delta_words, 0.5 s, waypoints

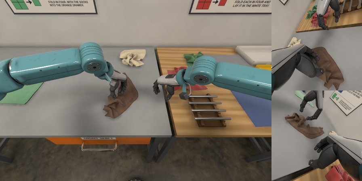R 124 424 347, 0 100 0, -70 0 71, 40, tips 15 19 124, 21 74 125, 4 74 125. L -80 405 336, -12 98 -18, -55 -22 -81, 33, tips 15 -23 124, 21 -71 126, 4 -71 125. Base. Head 0 49. Camera 1317, 0 75 66, 100 0 0

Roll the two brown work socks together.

R right 0 tipaway 0 close 1t500501500i500499500m500500500 L left 2 up 1 near 4 tipaway 2 tipright 1 open 1t500500500i500499500m500500500 B500500500 E502499
